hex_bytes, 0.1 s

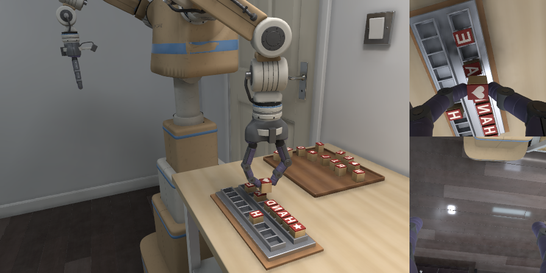R -487 144 1110, 0 100 0, 42 0 -91, 126, tips 0 -74 146, 0 74 147. L 122 312 582, 0 100 1, 99 0 15, 19, tips 0 18 145, 0 -17 146. Base. Camera 395, -2 33 94, 100 5 0

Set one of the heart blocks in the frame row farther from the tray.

8008008008008008000008008008008008008007D97538187F67FA761F8E80080C8068007F0805800800800
